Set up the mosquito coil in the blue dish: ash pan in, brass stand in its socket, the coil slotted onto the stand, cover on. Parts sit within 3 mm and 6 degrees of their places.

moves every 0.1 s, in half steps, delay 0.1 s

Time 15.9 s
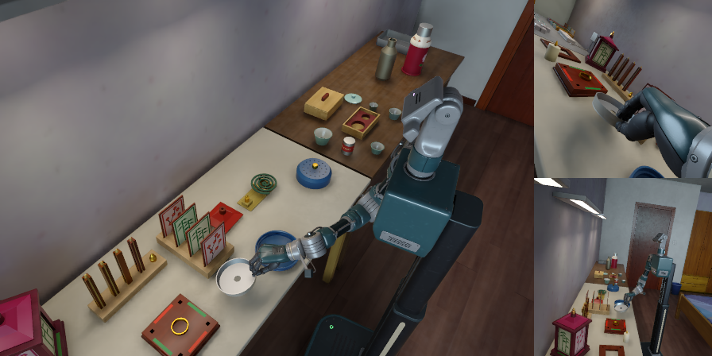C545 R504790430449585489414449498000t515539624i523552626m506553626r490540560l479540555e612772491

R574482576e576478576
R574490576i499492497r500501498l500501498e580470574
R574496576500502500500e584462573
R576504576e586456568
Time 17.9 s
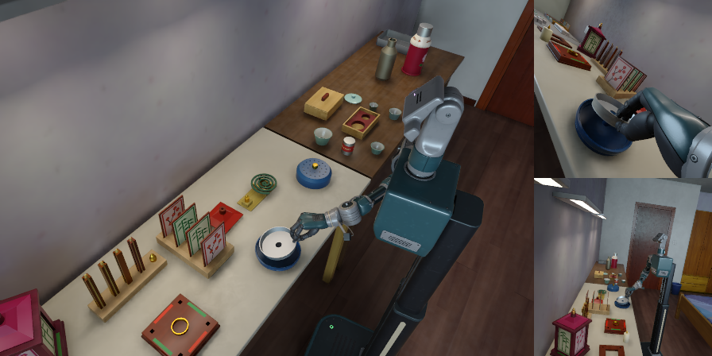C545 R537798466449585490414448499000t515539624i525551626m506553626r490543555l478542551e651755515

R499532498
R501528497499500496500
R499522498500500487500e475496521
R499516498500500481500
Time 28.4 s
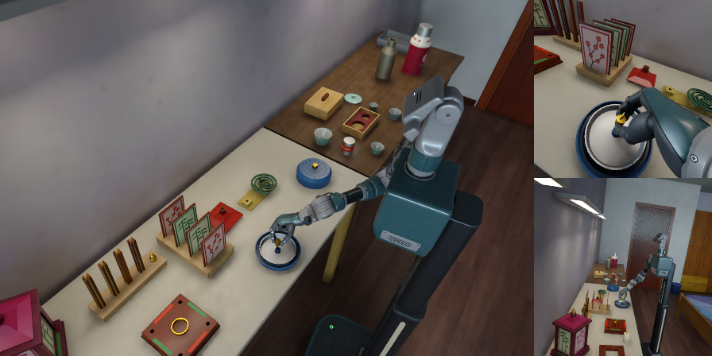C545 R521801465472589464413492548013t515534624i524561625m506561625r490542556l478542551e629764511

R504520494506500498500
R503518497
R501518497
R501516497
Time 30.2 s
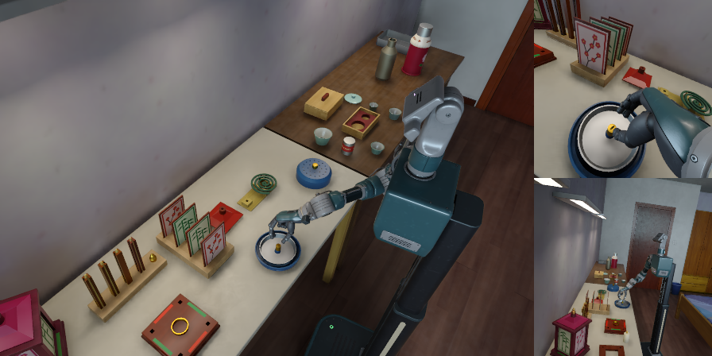C545 R520796472475592469413493550030t515524625i524569626m506570625r490541560l478540554e627762515

R473474596508506491500e477462556
R472480598509506490500r500500504l500500502
R474486597509506490500r500500502
R474488597509506490500r500500502l500500502
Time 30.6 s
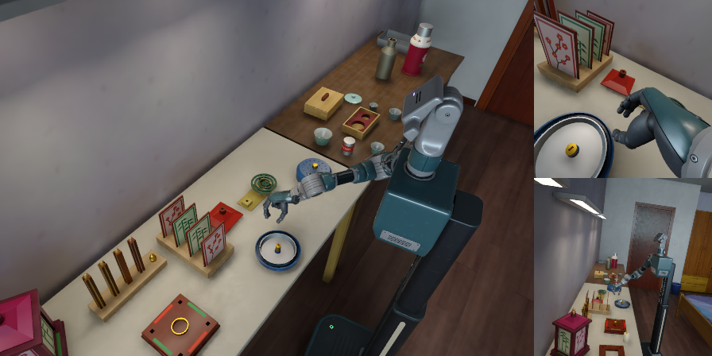C545 R514792493480595476415495553031t515524624i524569626m506570625r490540565l478540558e622755525

R476492599509508490500
R474494599509508490500r500500501
R474498597509506490500l501499501
R474500597511506490500
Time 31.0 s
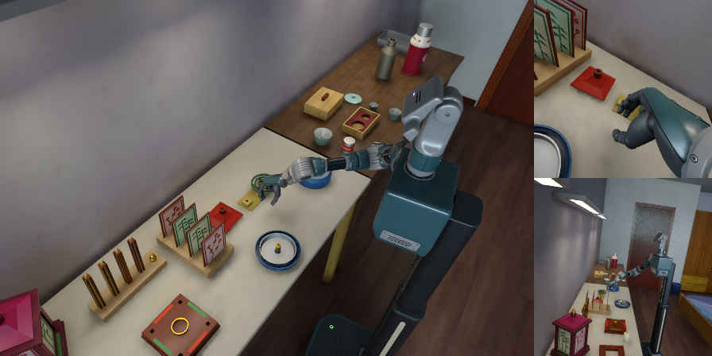C545 R509792514486597483418498557031t515524624i524569626m506570625r490540566l478539559e617749530

R474502597511506490500e472472522
R476504597510506492500
R476506597508506493500
R477510596508506493500
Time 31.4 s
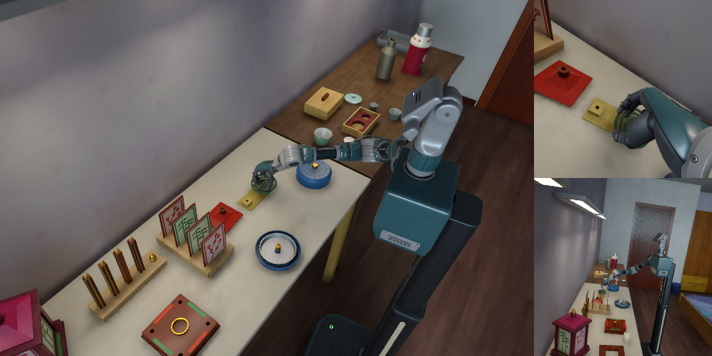C545 R504793533491599489420499560031t515524624i524569626m506570625r490540566l479539560e612745533

R477512588508506493500
R481516574506504494500
R486516551
R492514532504502499500
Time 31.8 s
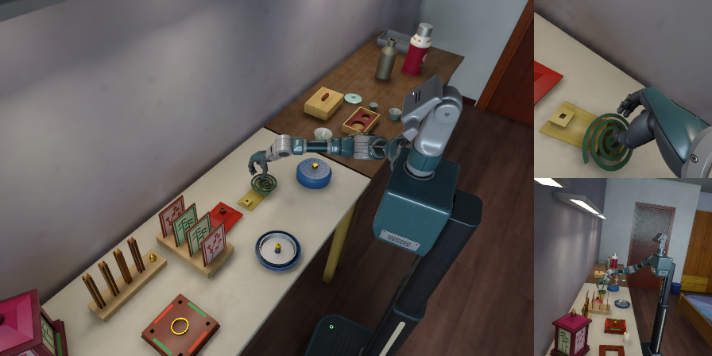C545 R499796552496600494422501562031t515524624i524569626m506570625r490540566l479539560e604742534

R498508513
hold
hold
hold
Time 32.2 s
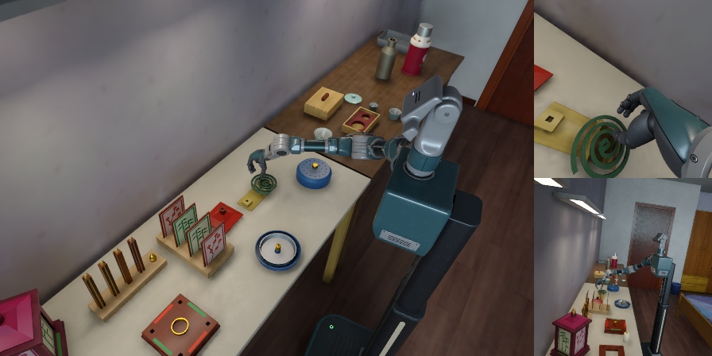C545 R499797554496600495422500563031t515524624i524569626m506570625r490540566l479539560e603742534

R499510496
R497524497502498499500
R499530496
R501528497
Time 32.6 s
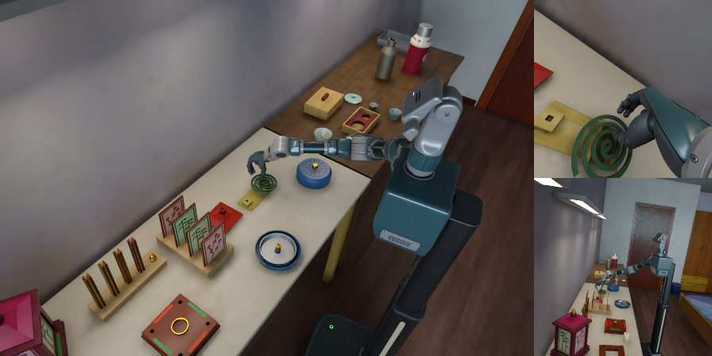C545 R498802555497600495422500562031t515524624i524569626m506570625r490540566l479539560e602743533

R501522497
R501518497
R501510497
hold
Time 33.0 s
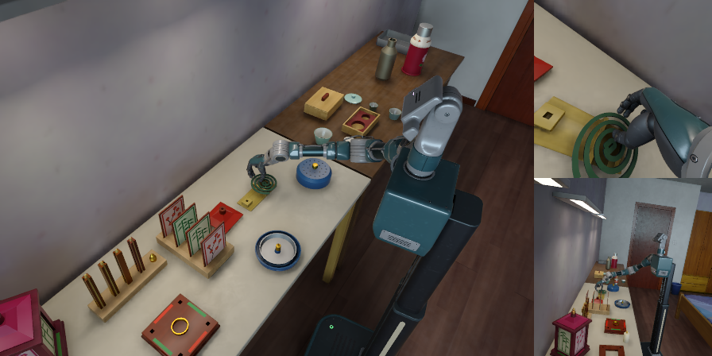C545 R498805555496600496422500562031t514523624i524569626m506570625r490540566l479539560e601744532

hold
hold
Rt501505500i500494500m500495500
hold
Ri500496500m500495500
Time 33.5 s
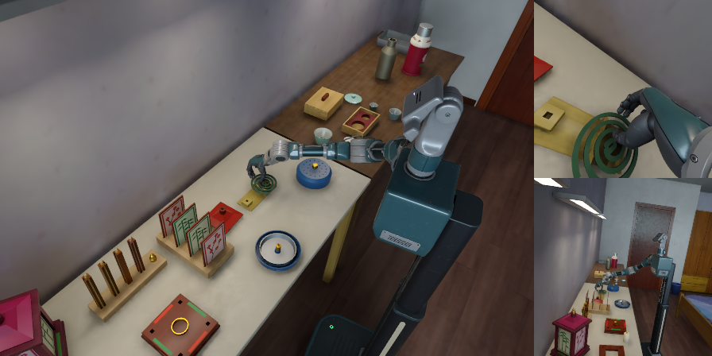C545 R498805555496600495422500562029t514524624i524567626m506568626r490540566l479539560e601744531

Rt500506500i500500499m500500499
hold
Rt501507499
Rt501508499
hold
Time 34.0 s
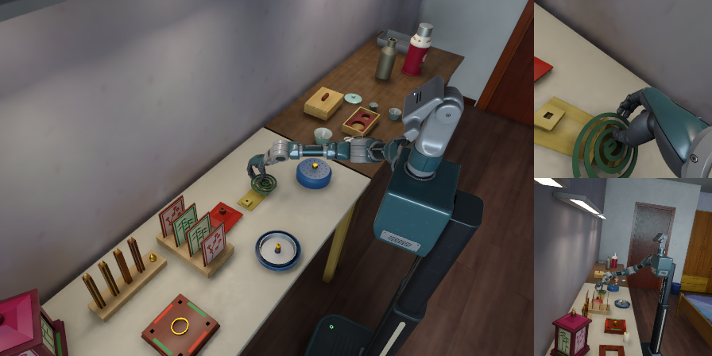C545 R498805554496600495422500562026t514527625i524567625m506568625r490540566l479539560e601744532

R501506497502500499500
hold
Rt500502499
R501506497500500500500t501507498i499497499m500498499r500500499l500501499
Rt501509498m500497499r500500497l500500498
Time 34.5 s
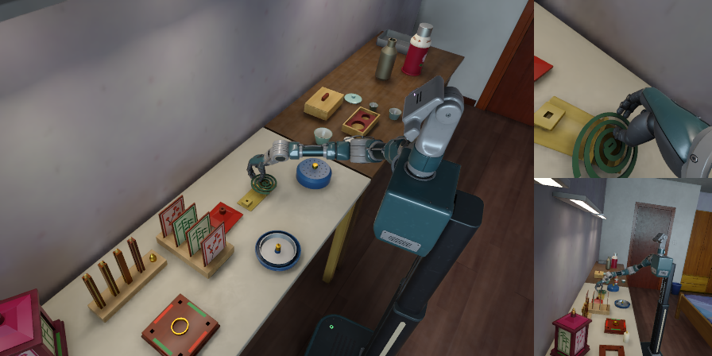C545 R498805554497600496421500562025t515527624i524567625m506568625r490540566l479539560e601744531

Rl500500497
Rt501510498i500497500r500500497l501500497
R502504499t501511497m500497499r500500497
R502502499t501512497i500497499m500496499r500500497l501501498
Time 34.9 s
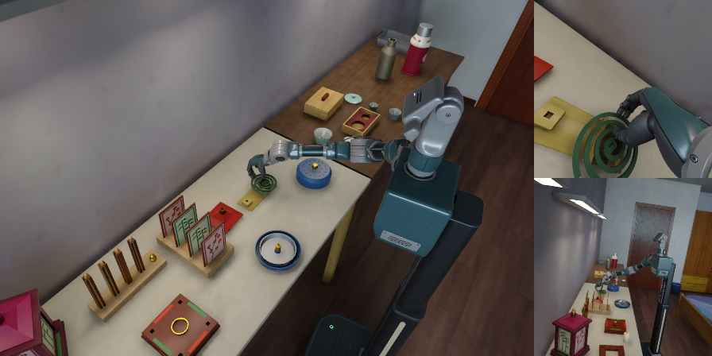C545 R498805554497600496421500562023t515528624i524565625m506567624r490540562l479539556e601744532

R501502497r500500497l500500498
R501500497r500500497l500500498
Rl500500498
R502492493
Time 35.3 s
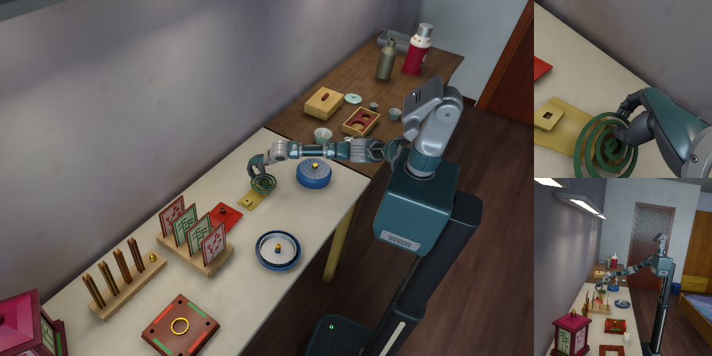C545 R498805555497600496421500562023t515529624i524564624m506567625r490540559l479539554e601744532

R502478489r500501498l500501498
R504462473500498500500
R509454451500496500500e515490514
R512456424500494500500r499501499l500501499
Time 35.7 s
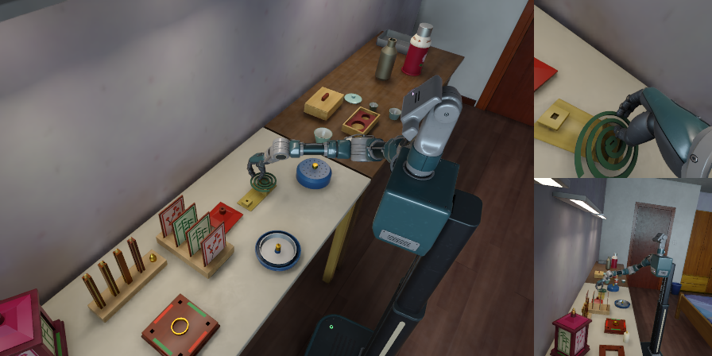C545 R499799549497600496421500561020t515531624i523563624m506570626r491541557l479540552e603743533

R513462407500492500500
R512472397500490500500
R512480392500490500500r500502499l500501500
R514486392500490500500
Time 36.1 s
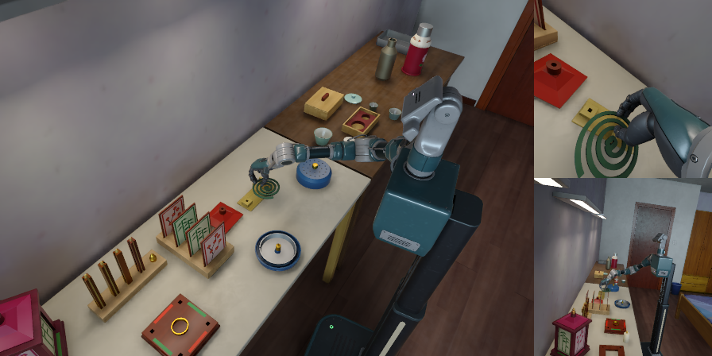C545 R501793532497600496418500557020t515531624i523562624m506570626r490542556l478541551e606744533

R515490394499490498500
R515494394499490498500
R514496392500488500500e490518478
R516500391500490500500e488520477
